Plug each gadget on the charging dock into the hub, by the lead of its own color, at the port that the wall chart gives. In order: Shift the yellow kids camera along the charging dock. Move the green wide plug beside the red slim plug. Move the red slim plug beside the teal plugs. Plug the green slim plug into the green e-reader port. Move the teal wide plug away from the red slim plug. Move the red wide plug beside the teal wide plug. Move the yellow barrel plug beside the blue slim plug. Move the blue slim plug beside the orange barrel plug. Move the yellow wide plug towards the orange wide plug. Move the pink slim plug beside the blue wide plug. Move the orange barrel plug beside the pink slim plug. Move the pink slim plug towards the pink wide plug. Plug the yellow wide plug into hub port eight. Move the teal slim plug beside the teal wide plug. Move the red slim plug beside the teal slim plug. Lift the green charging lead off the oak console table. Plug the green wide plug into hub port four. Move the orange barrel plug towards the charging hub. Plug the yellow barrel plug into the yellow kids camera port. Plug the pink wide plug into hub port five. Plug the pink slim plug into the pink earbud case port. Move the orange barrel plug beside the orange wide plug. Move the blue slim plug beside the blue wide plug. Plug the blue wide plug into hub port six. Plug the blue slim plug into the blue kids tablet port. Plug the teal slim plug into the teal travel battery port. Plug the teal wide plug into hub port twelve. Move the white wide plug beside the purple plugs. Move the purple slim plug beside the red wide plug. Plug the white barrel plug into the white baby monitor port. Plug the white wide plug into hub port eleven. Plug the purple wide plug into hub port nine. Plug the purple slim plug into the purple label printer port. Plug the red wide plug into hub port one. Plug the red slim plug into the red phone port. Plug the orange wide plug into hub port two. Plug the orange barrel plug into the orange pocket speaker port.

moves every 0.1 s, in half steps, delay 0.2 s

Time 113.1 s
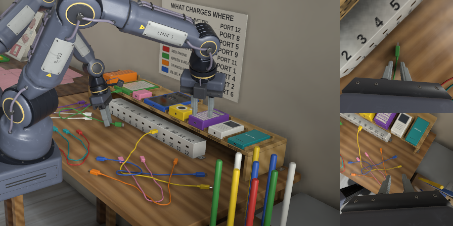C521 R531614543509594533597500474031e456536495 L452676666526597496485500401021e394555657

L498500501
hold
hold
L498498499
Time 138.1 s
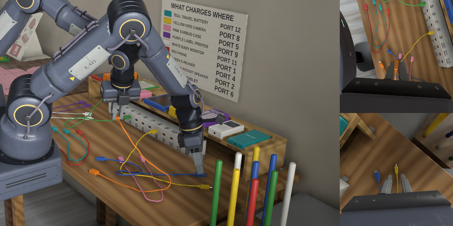C521 R534663553526597497490500401024e480548519 L468634580487593535594500534011e408545581

R513540497
R516550496
R511542497
R508536500
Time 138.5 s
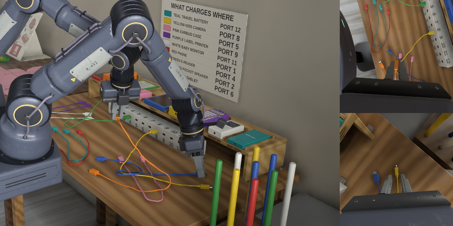C521 R536667553526597497490500400024e483550520 L468634580487593535594500534011e408545581

R506530500
R504516499
R498506499
hold
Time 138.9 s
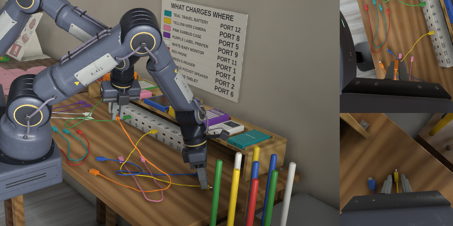C521 R538675552526597497490500401024e487556522 L468634580487593535594500534011e408545581

R496498501500500500476
hold
hold
hold
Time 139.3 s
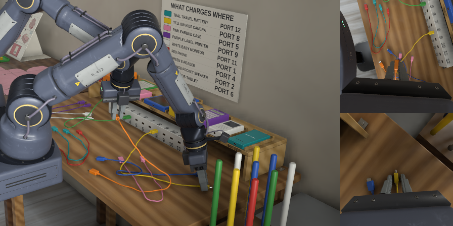C521 R538676552526597497490500400024e488557523 L468634580487593535594500534011e408545581

hold
hold
hold
hold
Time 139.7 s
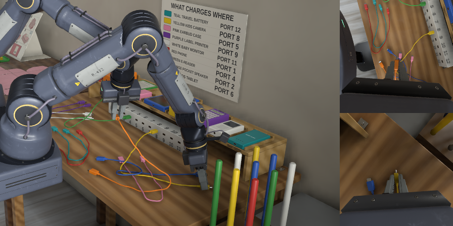C521 R538676552526597497490500400011e488557523 L468634580487593535594500534011e408545581

R500472500
R504444501500502500500
R506420502500504500500
R508410502500506500500e468464473
R512404503500506500500
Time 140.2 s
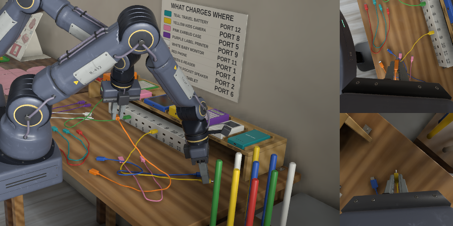C521 R539669552526597497489500401011e485554521 L468634580487593535594500534011e408545581

R517400505500508500500
R523392508500512500500
R526392509500514500500
R531388508500514500500
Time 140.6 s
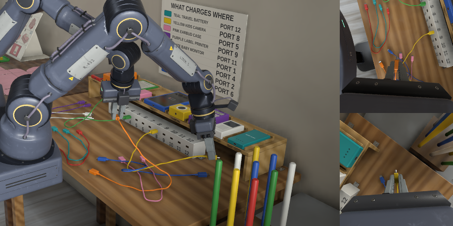C521 R542649553525597496484500401011e478546517 L468634580487593535594500534011e408545581

R531390508500514500500
R531390508501514498500
R529396508501514498500e500498508
R523410506498512499500e506504510
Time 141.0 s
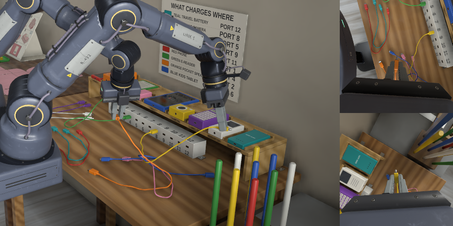C521 R549626555525597493474500404011e474542517 L468634580487593535594500534011e408545581

R518432503498510499500
R508462502
R500486500500502500500
R498498499
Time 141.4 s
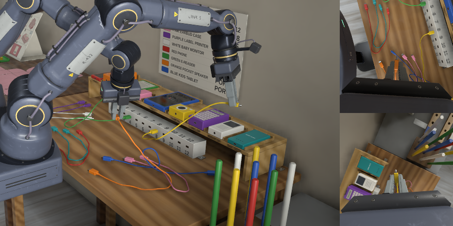C521 R554609556525597491466500406011e474541519 L468634580487593535594500534011e408545581

hold
hold
hold
hold
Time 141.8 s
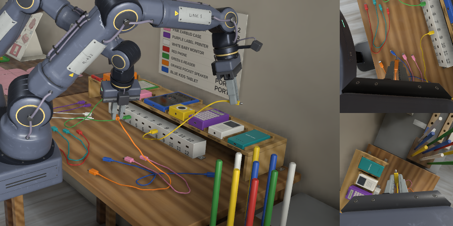C521 R554609556524597491466500406011e474542519 L468634580487593535594500534011e408545580

hold
hold
hold
L504508522
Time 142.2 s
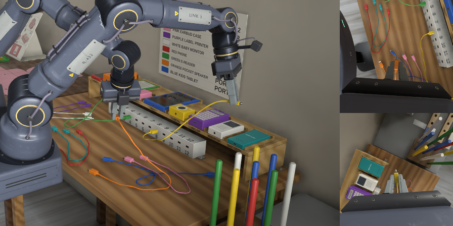C521 R554609556524597491466500406011e474542519 L468634580487593535594500534011e408545581

L511518544500502500500
L516528564
L517534573500504500500
L518540578500504500500
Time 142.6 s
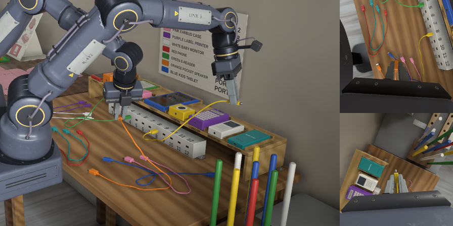C521 R554609556524597491466500406011e474542519 L470637586487593536594500533011e410546582

L515544575501504498500
L507560572501504498500
L499574566500506500500
L491586558500506500500
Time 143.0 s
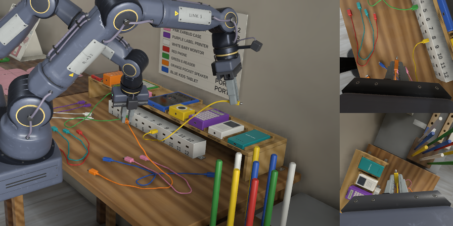C521 R554609556524597491466500406011e474542519 L474646602488593536595500531011e415549589

L485592546499506498500
L488580528499504498500
L494568515500504500500
L498552506
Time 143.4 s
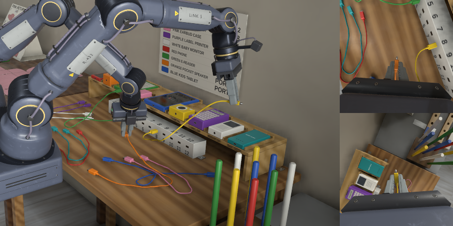C521 R554609556524597491466500406011e474542519 L473665613490593536596500527011e420555593

L498538501
L498518501
hold
L498498499
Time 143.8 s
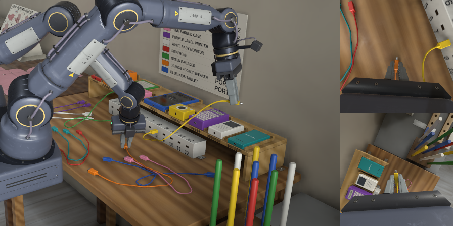C521 R554609556524597491466500406011e474542519 L473675614490593536597500526011e425562593

hold
hold
hold
L501490513501502498500
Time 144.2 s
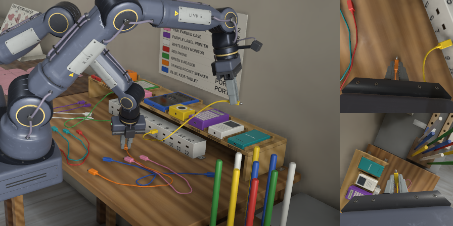C521 R554609556524597491466500406011e474542519 L473675614490593536597500526011e425563593

L503484526501506498500
L506494533500508500500e502498530
L504510530e507510527
L501512519500504500500
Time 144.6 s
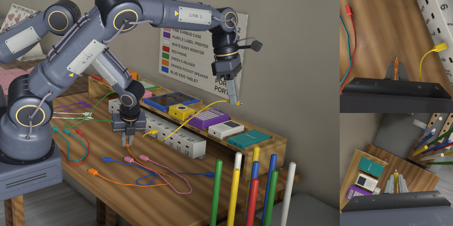C521 R554609556524597491466500406011e474542519 L473673617492593537597500523011e425561594

L500504508
hold
hold
L496498499500500500512
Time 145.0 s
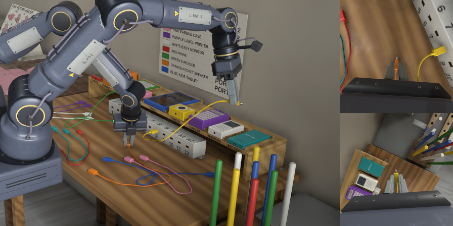C521 R554609556524597491466500406011e474542519 L474675621492593537598500521011e426563598

hold
hold
hold
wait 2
L498496501500500500506
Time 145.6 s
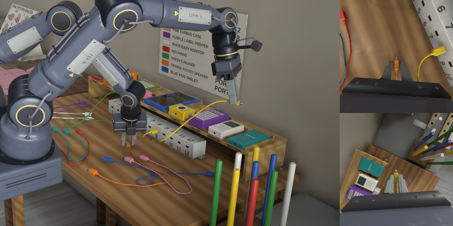C521 R554609556524597491466500406011e474542519 L474675621492593537598500521023e426563598

L498474501
L498448499
L499420498
L500408492500494500500
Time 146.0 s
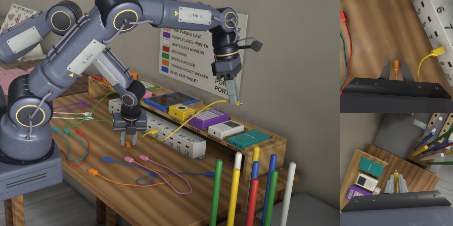C521 R554609556524597491466500406011e474542519 L474674621492593537598500521029e425562598

L506414464500480500500
L513434429500464500500
L522462398500450500500
L525490385500440500500
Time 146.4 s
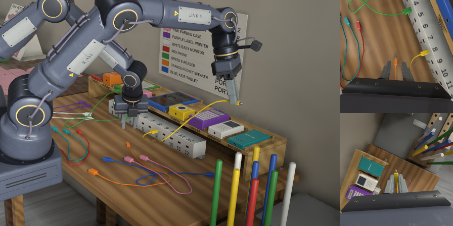C521 R554609556524597491466500406011e474542519 L475656618490593536596500527029e419553597

L521518394500440500500
L515538413500446500500
L508552448500460500500
L503554482500476500500
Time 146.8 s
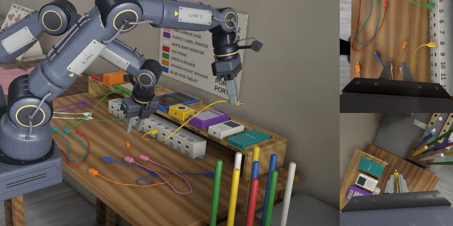C521 R554609556524597491466500406011e474542519 L480653596477593530579500562029e424562587

L498536501
hold
hold
hold
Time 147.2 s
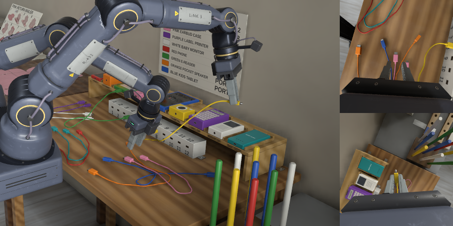C521 R554609556524597491466500406011e474542519 L481663589471592525565500576029e429573584

L493520502500498500500
L488540507500494500500
L483548510
L485542510498496499500
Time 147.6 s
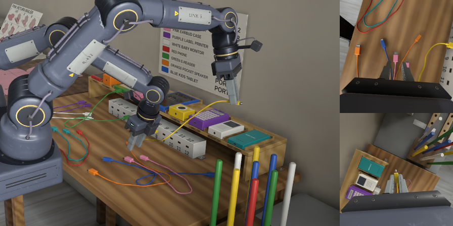C521 R554609556524597491466500406011e474542519 L481664589471593525564500577029e429573584

L485536508
L488528507
L493516504
hold
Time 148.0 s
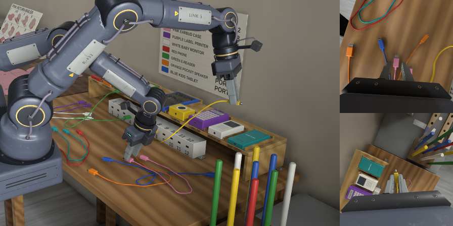C521 R554609556524597491466500406011e474542519 L478674591470593523562501579029e430576585

hold
L498498499501500498471
hold
hold
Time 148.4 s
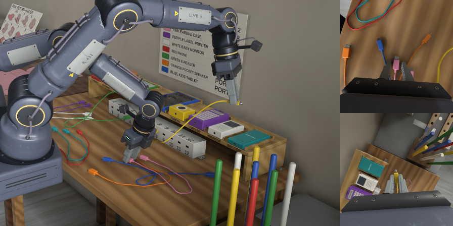C521 R554609556524597491466500406011e474542519 L478676592470593523562500579029e430577585

hold
hold
hold
hold
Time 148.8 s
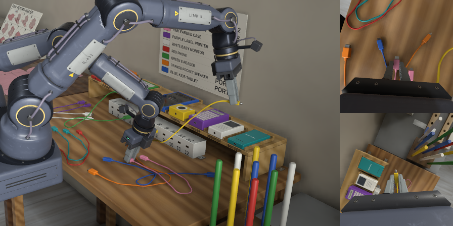C521 R554609556524597491466500406011e474542519 L478676592471593523562500579016e430577585

hold
L491476502500510500500
L484452504500520500500
L478428504500530500500e470432502
L475420508502536501500
L469420523502544501500
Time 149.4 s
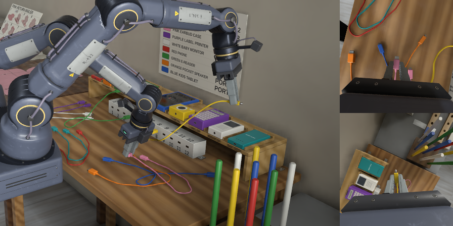C521 R554609556524597491466500406011e474542519 L476669592473593526569500572016e428572584

L458428540499552502500
L449450567500562500500
L443472588502568501500
L438482599502572501500
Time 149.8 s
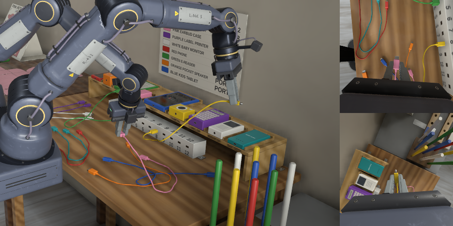C521 R554609556524597491466500406011e474542519 L469654598483593533590500544016e418554586

L438486599500570500500
L448492600500570500500e445452574
L463504600502572501500e460470578
L493526595502570501500
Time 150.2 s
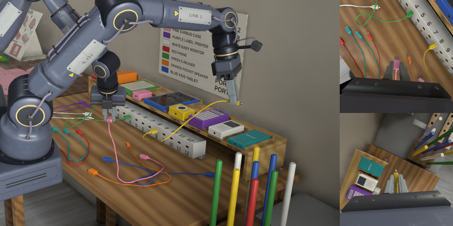C521 R554609556524597491466500406011e474542519 L457651619503593537600499494016e405539597

L520548593500568500500
L537558591500564500500
L542558588501560498500
L542546574501546498500
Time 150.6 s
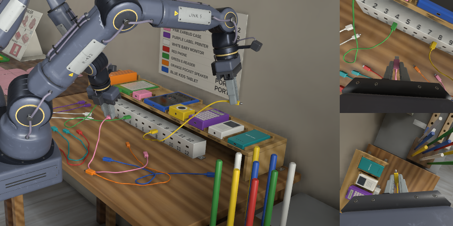C521 R554609556524597491466500406011e474542519 L458658639520593532584500446016e402537613

L543534562501530498500
L541520546501514498500
L536514537
L521506522
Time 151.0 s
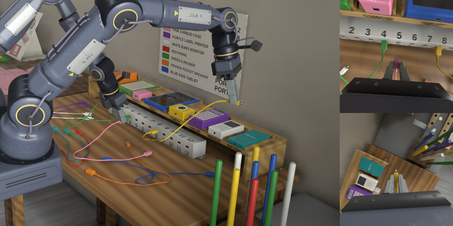C521 R554609556524597491466500406011e474541519 L467667653529592525565500424016e406546631

L508502508
hold
hold
hold
